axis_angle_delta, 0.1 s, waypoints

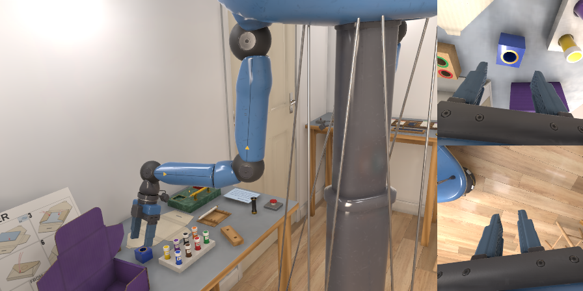R 489 -371 136, 0 0 -100, 90 -43 0, 26. L 210 575 80, -17 29 -94, -86 -51 0, 66. Base. Camera -845 575 697, 92 -25 -30, -28 -96 -7

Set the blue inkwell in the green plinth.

right position: 0.0 -0.1 0.0
left position: 0.1 0.0 -0.2; rotation: 0.80 0.13 -0.58 0.4
base: 0.0 0.0 0.0
